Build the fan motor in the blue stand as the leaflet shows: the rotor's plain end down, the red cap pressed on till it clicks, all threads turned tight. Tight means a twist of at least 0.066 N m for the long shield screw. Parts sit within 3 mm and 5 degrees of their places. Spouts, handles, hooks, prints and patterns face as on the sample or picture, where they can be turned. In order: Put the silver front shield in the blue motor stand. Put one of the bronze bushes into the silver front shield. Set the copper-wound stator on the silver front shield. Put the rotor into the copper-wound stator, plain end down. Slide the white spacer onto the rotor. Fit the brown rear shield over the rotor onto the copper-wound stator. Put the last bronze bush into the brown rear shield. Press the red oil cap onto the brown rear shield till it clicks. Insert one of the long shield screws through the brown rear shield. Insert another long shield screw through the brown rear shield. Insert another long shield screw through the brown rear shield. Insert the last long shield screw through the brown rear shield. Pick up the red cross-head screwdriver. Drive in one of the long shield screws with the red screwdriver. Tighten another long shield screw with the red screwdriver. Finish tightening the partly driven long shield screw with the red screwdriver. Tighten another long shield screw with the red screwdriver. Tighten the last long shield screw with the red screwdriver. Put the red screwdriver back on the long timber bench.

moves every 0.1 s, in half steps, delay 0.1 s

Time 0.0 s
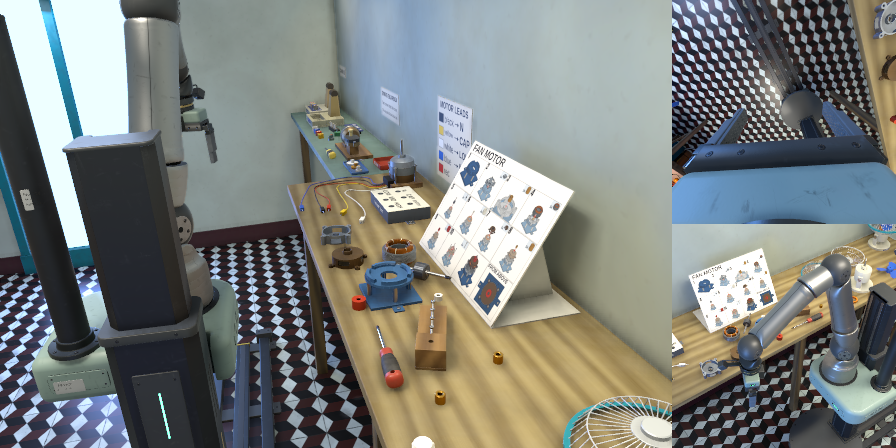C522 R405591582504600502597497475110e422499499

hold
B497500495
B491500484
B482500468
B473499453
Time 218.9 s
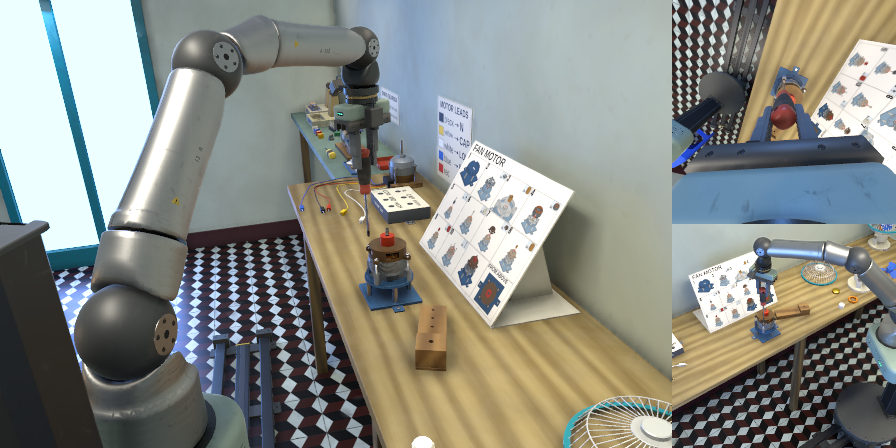C522 R510583522500600500565500576031e454521451

R498500499500398500500
R498500499500398500500
R499500498500398500500
R498502499500398500500
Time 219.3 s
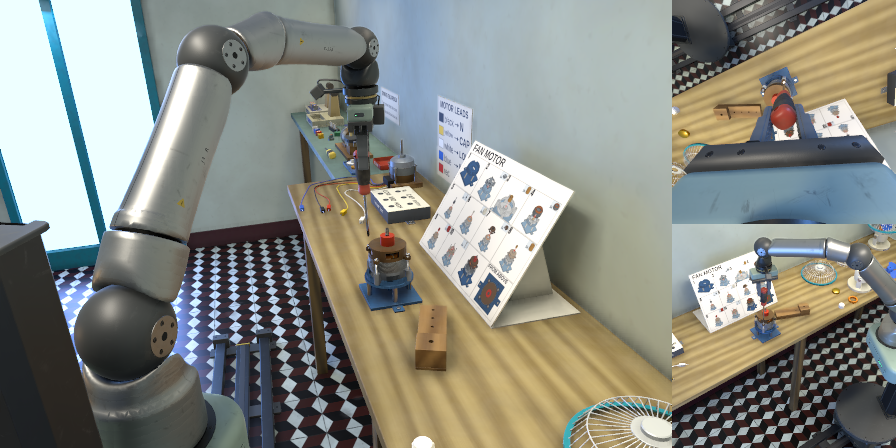C522 R510583522500600500493500600031e457520448

R501500498500398500500
R501500498500396500500
R501500498500396500500
R501500498500398500500
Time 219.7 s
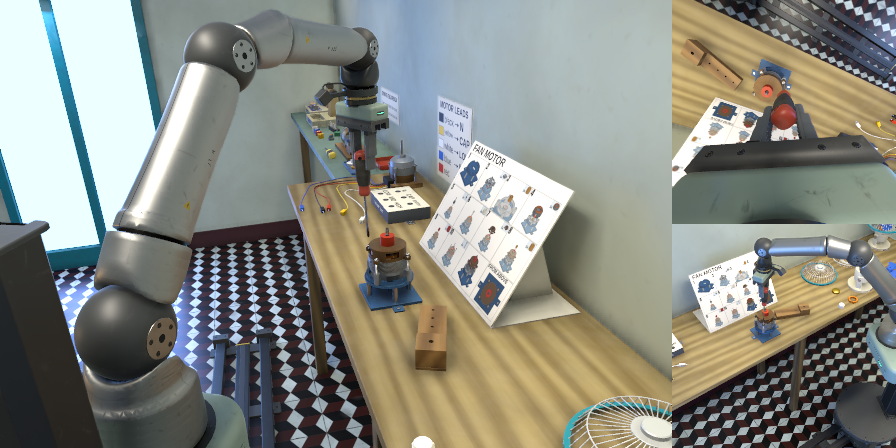C522 R510583521500600500424500565031e460519446

R499500498500398500500
R499500498500398500500
R501500498500398500500
R502500499500398500500
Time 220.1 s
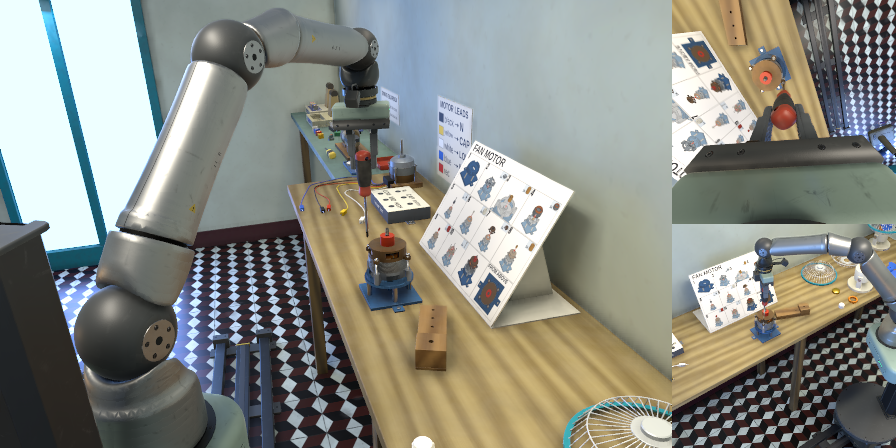C522 R510583521500600500400500493031e464519443

R502500501500398500500
R502500501500398500500
R502502499500396500500
R502500499500398500500
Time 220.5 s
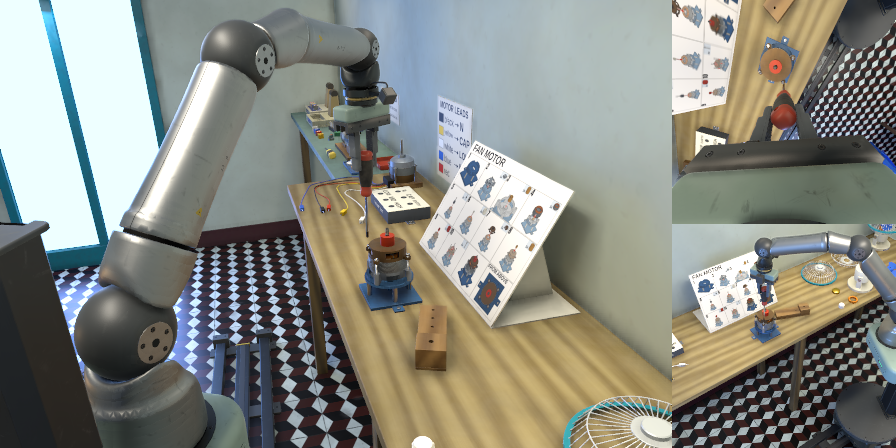C522 R510584521500600500434500425031e467519441

R502500501502398501500
R501500502502398501500
R500500500500398500500
R500500500500396500500
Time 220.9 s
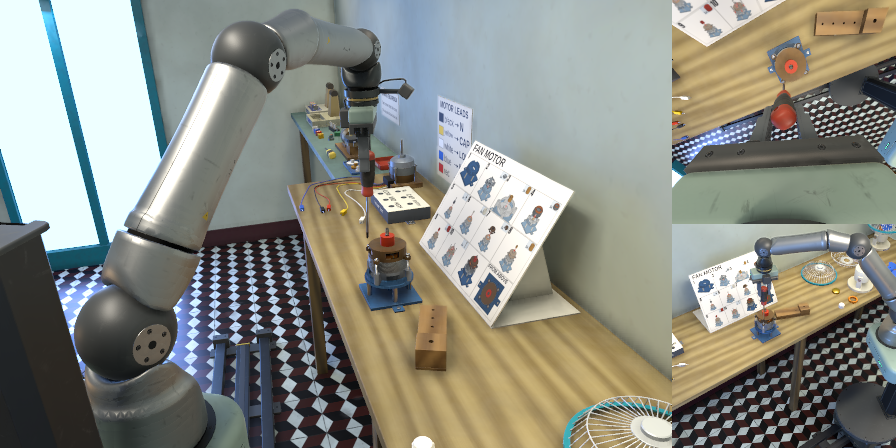C522 R511584521500600500506500400031e471520440

R502502501500404500500
R502506501500442500500
R499510502500480500500
hold
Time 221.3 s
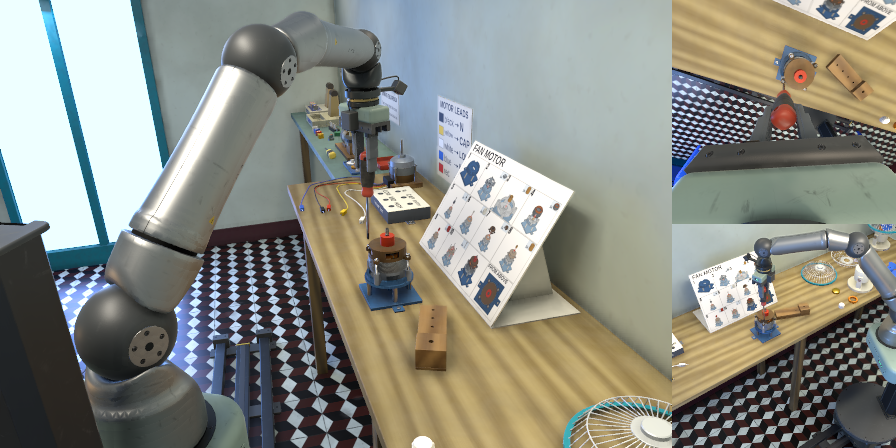C522 R511585521500600500558500419031e474521439

R500504500e493498502
hold
hold
hold
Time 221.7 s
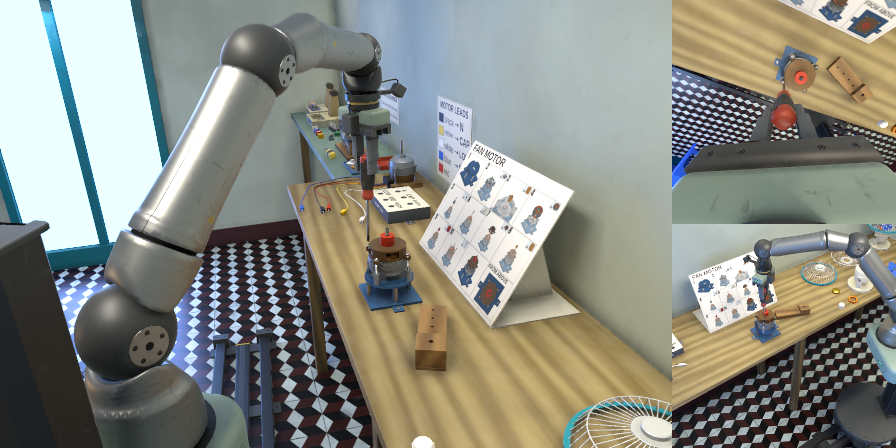C522 R511586521500600500558500419031e473521439

R501506502500508500500
R503510505500518500500
R503514505500516500500
R500512500500514500500
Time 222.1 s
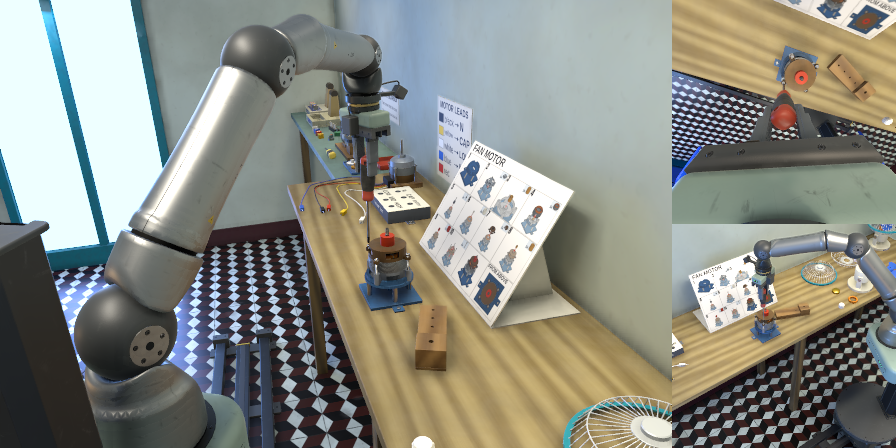C522 R511587522500600500551500414031e473521440

R499506498500546500500
R501502498500584500500
R498502499500600500500
R498502499500594500500
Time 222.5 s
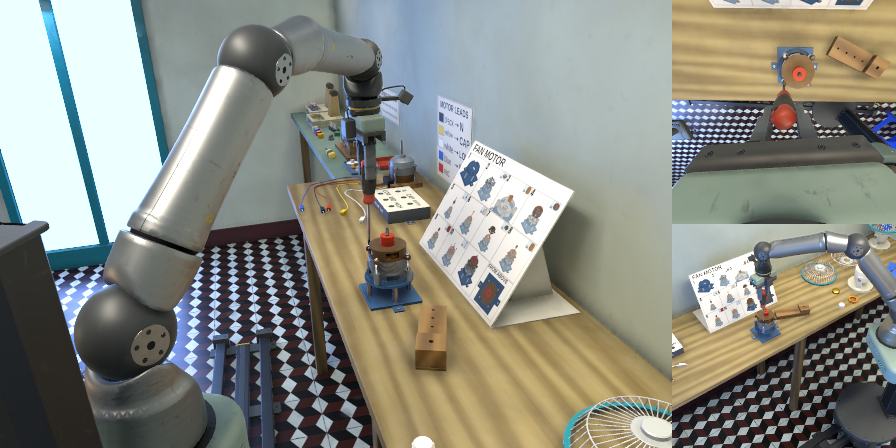C522 R511588521500600500510500400031e470520441

R498502499500558500500
R500502500500520500500
hold
hold
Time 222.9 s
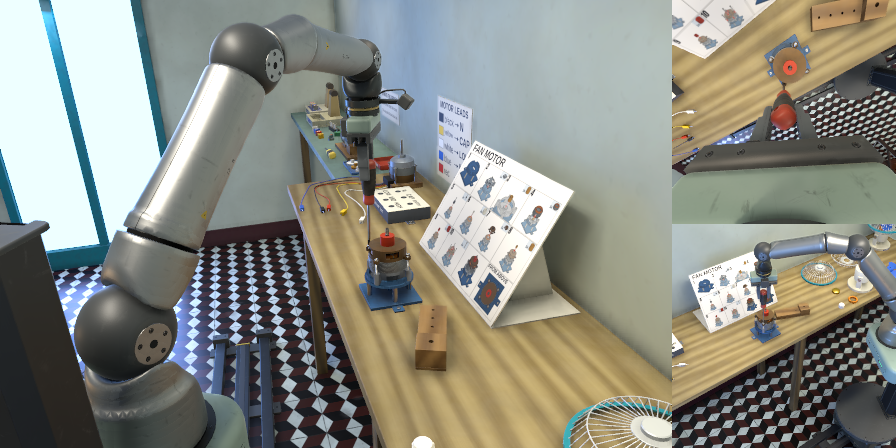C522 R511589521500600500474500403031e469520442

R500502500500544500500
R498502499500588500500
R498502499500600500500
R498502499500602500500
